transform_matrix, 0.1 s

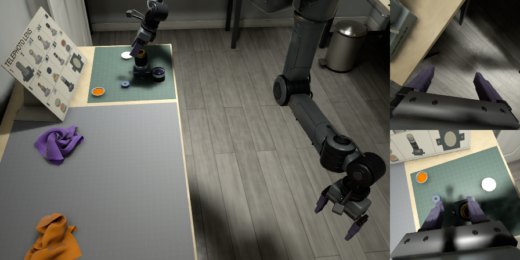R 325 -401 133, 44 -24 -86, -49 -87 0, 55. L 152 621 127, 12 4 -99, 12 -99 -3, 94. Base. Camera 773 876 1008, -36 -60 -71, -87 49 4
right matrix: 0.754 -0.485 0.442 0.325 -0.419 -0.874 -0.244 -0.401 0.505 -0.002 -0.863 0.133; gripper: 0.055
left matrix: 0.986 0.122 0.116 0.152 0.118 -0.992 0.041 0.621 0.120 -0.027 -0.992 0.127; gripper: 0.094
base: 0.000 0.000 0.000

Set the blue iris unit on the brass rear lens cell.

right matrix: 0.788 -0.406 0.462 0.361 -0.351 -0.914 -0.204 -0.377 0.505 -0.002 -0.863 0.110
left matrix: 0.986 0.122 0.116 0.152 0.118 -0.992 0.041 0.622 0.120 -0.027 -0.992 0.127
